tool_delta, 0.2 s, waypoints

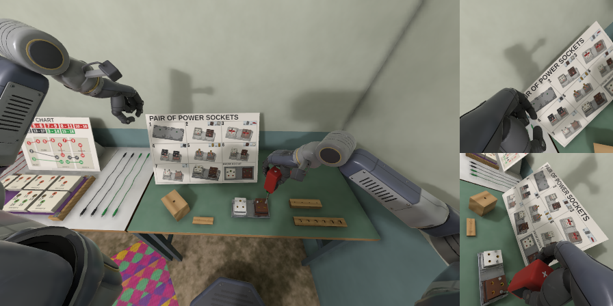R 158 452 336, 0 100 0, -69 0 73, 36, tips 16 20 124, 24 71 125, 6 71 125, -10 43 56, -22 42 51. L -294 261 412, 0 100 0, -17 0 -99, 4, tips 17 -33 107, 18 -61 108, 6 -43 74, -10 -40 66, -21 -39 60. Base. Camera 693, 0 70 71, 100 0 0

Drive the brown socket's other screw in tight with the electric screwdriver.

R500500501500500500485t503533490i498483495m500485495r500500501l500500500 L500500500500500500501t500500500i500500500m500499500r500500500l500500499
